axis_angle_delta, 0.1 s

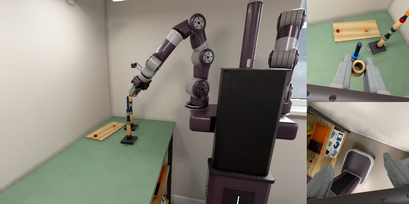R 285 -194 288, 24 36 -90, 51 -84 -20, 94. L 26 538 323, 33 60 -73, 88 -48 0, 25. Base. Camera -831 231 504, 94 21 -25, 22 -98 0

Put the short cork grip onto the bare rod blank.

right position: 0.0 0.0 0.0
left position: 0.5 0.8 -0.1; gripper: 1.6
